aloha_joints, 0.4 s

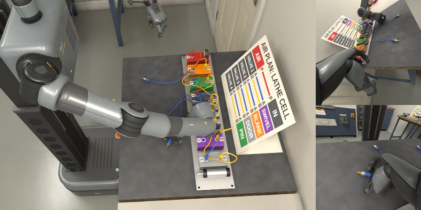R joints 66 31 -104 41 -60 90 60, 472 -207 1, -18 -43 -88, -83 56 -10, 11, tips 17 27 108, 26 66 109, 6 44 75, -13 40 67. L joints 77 103 -124 107 -20 26 80, 438 353 122, 0 1 -100, -57 82 1, 39, tips 17 -8 116, 27 -85 117, 6 -44 75, -13 -40 66. Torso joints 722. Base. Camera 451 -737 1137, -2 54 -84, 100 -4 -5
[1.346, 1.791, -2.159, 1.870, -0.341, 0.461, 1.391, 0.41, 0.017, -0.008, 0.116, 0.027, -0.085, 0.117, 0.006, -0.044, 0.075, -0.013, -0.040, 0.066, 1.148, 0.540, -1.821, 0.717, -1.055, 1.574, 1.052, 0.12, 0.017, 0.027, 0.108, 0.026, 0.066, 0.109, 0.006, 0.044, 0.075, -0.013, 0.040, 0.067, 0.722, 0.000, 0.000, 0.000]

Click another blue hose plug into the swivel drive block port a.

[1.346, 1.791, -2.159, 1.870, -0.341, 0.461, 1.391, 0.42, 0.017, -0.008, 0.116, 0.027, -0.085, 0.118, 0.006, -0.044, 0.075, -0.013, -0.040, 0.066, 1.151, 0.543, -1.820, 0.723, -1.055, 1.575, 1.056, 0.12, 0.017, 0.027, 0.108, 0.025, 0.066, 0.109, 0.006, 0.044, 0.075, -0.013, 0.040, 0.066, 0.722, 0.000, 0.000, 0.000]
